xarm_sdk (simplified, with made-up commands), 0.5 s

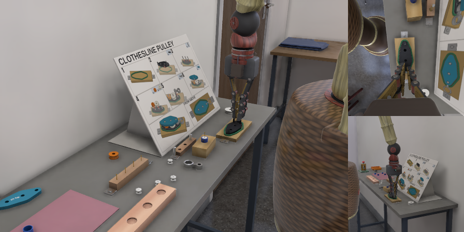R 431 -49 832, -1 0 -100, 92 39 -1, 5. Camera -269 751 1264, 73 -57 -39, -61 -79 0
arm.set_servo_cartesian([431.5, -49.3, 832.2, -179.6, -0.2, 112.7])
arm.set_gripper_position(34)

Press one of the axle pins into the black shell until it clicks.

arm.set_servo_cartesian([432.6, -49.7, 833.4, -179.5, -0.3, 112.7])
arm.set_gripper_position(111)
